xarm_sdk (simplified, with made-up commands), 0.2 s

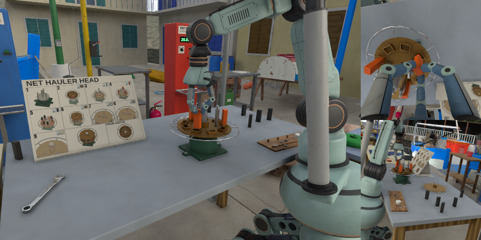R 264 312 188, -1 -2 -100, 74 68 -2, 16, tips 0 -20 146, 7 5 142, -17 10 146. Base. Camera -240 896 403, 67 -67 -31, -70 -71 2
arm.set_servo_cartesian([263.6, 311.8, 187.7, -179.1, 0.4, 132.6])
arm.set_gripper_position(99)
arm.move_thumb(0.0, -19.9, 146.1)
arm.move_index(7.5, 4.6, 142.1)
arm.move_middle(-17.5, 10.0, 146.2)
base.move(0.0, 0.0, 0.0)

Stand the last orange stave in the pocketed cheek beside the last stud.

arm.set_servo_cartesian([263.7, 312.1, 184.7, -179.9, -0.4, 136.1])
arm.set_gripper_position(7)
arm.move_thumb(0.0, -9.8, 141.5)
arm.move_index(7.4, 3.8, 141.7)
arm.move_middle(-9.0, -2.7, 140.1)
base.move(-0.1, 0.0, 0.0)
